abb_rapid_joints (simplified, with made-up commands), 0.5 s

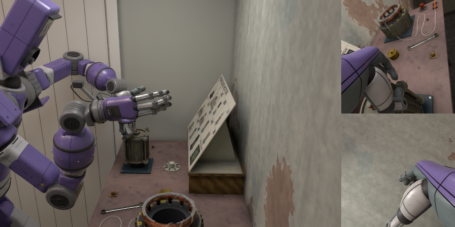R joints 59 -3 15 136 8 -69 79, 545 -237 489, 83 53 17, 52 -85 10, 96, tips 15 -12 123, 21 106 124, 4 106 125, -13 107 122. L joints 133 69 -120 118 105 -42 -25, 433 191 164, 0 0 -100, -45 90 0, 9, tips 18 -30 106, 18 -64 108, 6 -44 74, -10 -40 66. Torso joints 451. Base. Camera 525 -1099 747, 7 93 -35, 100 -8 0
T_ROB_R: MoveAbsJ [58.9,-3.0,15.0,135.6,7.9,-69.3,79.1], v10, fine, tool0;
T_ROB_R: g_MoveTo 96.0;
T_ROB_R: Set_thumb [15.0,-12.1,123.1];
T_ROB_R: Set_index [21.1,105.7,124.2];
T_ROB_R: Set_middle [4.0,106.3,125.3];
T_ROB_R: Set_ring [-12.5,106.7,121.6];
T_ROB_L: MoveAbsJ [133.3,69.4,-120.3,118.4,105.4,-41.7,-24.5], v10, fine, tool0;
T_ROB_L: g_MoveTo 9.1;
T_ROB_L: Set_thumb [17.7,-29.8,106.1];
T_ROB_L: Set_index [17.8,-64.1,107.6];
T_ROB_L: Set_middle [6.4,-43.6,74.1];
T_ROB_L: Set_ring [-9.8,-40.4,65.7];
Set_torso [450.9];
Set_base [0.0,0.0,0.0];

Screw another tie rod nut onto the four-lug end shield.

T_ROB_R: MoveAbsJ [59.8,-2.9,14.9,135.7,7.7,-70.0,79.2], v10, fine, tool0;
T_ROB_R: Set_thumb [14.9,-12.0,123.1];
T_ROB_L: MoveAbsJ [133.9,72.2,-119.5,131.5,65.4,-46.4,38.3], v150, fine, tool0;
T_ROB_L: g_MoveTo 8.6;
T_ROB_L: Set_thumb [17.7,-29.9,106.1];
T_ROB_L: Set_index [17.7,-63.9,107.5];
T_ROB_L: Set_middle [6.4,-43.7,74.3];
T_ROB_L: Set_ring [-9.8,-40.4,65.8];
Set_torso [448.6];
